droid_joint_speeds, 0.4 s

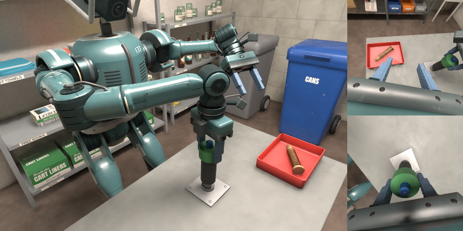R joints 94 13 -87 72 -87 95 161, 526 -33 143, 0 0 -100, 98 -21 0, 56. L joints 86 61 -66 121 -111 71 40, 514 196 251, 69 -26 -68, -37 -93 -1, 60. Torso joints 325. Base. Camera 805 -431 537, -63 60 -50, 71 70 -4

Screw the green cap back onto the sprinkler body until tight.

[0.00, 0.01, 0.00, 0.01, 0.00, 0.00, 0.00, 0.34, 0.00, 0.00, 0.00, 0.00, 0.00, 0.00, 0.00, 0.45, 0.000, 0.000, 0.000, 0.000]
